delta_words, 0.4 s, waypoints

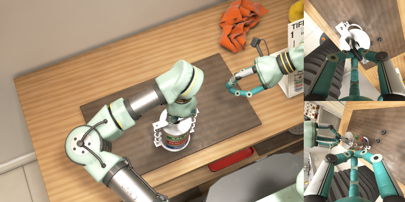R 214 949 501, -81 58 -11, 57 82 8, 3, tips 0 -10 147, 8 5 146, -9 5 147. L 51 985 427, -3 100 5, -34 -6 94, 8, tips 0 17 147, 5 -5 145, -10 -5 144. Base. Camera 1205, -2 90 43, 100 3 0

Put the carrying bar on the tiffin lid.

R right 0 open 1t500500500i500500500m500500500 L down 1 close 1t500501500i501500500m499500500 B500500500
